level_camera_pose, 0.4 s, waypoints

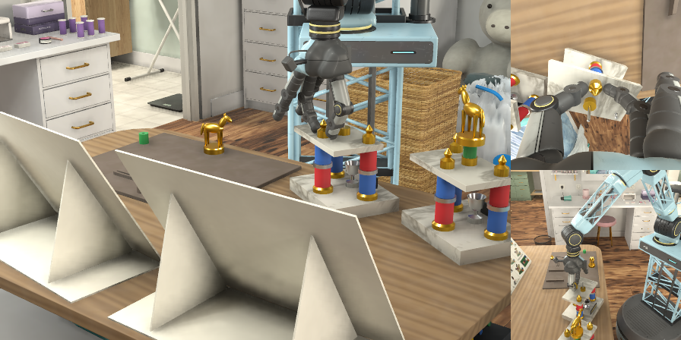R 128 491 1626, 0 100 0, -58 0 81, 26, tips 0 -26 176, 30 110 169, 0 23 178, -30 111 168. Camera 659, -1 34 94, 100 2 0
R532623656500600500442500581026t500500500i500500500m500500500r500500500

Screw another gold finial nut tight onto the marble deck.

R532623656500600500405500530022t500505500i500514487m500501500r500514489
